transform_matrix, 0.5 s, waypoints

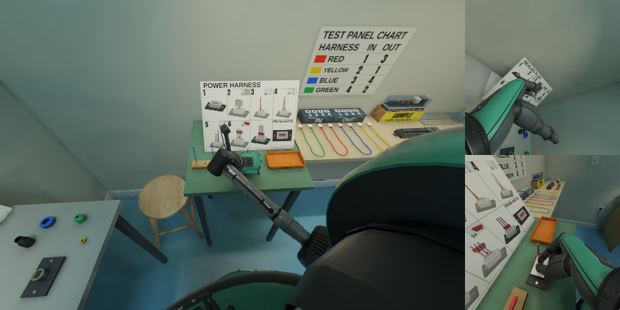R 448 -316 67, 54 -25 -81, -42 -91 0, 0, tips 15 38 124, 16 54 126, 7 44 71, -10 40 63, -21 39 57. L 218 549 344, 90 -42 13, -44 -87 20, 96, tips 15 12 123, 21 -106 124, 4 -106 125, -13 -107 122, -28 -104 102. Base. Head -29 45. Camera 90 -39 588, 58 -34 -74, -48 -87 2
right matrix: 0.732 -0.419 0.538 0.448 -0.337 -0.908 -0.250 -0.316 0.593 0.001 -0.805 0.067; gripper: 0.000; thumb: 0.015 0.038 0.124; index: 0.016 0.054 0.126; middle: 0.007 0.044 0.071; ring: -0.010 0.040 0.063; little: -0.021 0.039 0.057
left matrix: -0.028 -0.443 0.896 0.218 0.236 -0.874 -0.425 0.549 0.971 0.200 0.129 0.344; gripper: 0.096; thumb: 0.015 0.012 0.123; index: 0.021 -0.106 0.124; middle: 0.004 -0.106 0.125; ring: -0.013 -0.107 0.122; little: -0.028 -0.104 0.102
base: 0.000 0.000 0.000
head: -0.506 0.792

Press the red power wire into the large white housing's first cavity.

right matrix: 0.732 -0.419 0.538 0.448 -0.337 -0.908 -0.249 -0.315 0.593 0.001 -0.806 0.060; thumb: 0.016 0.047 0.121; index: 0.018 0.044 0.122; middle: 0.007 0.044 0.066; ring: -0.010 0.040 0.058; little: -0.020 0.040 0.053
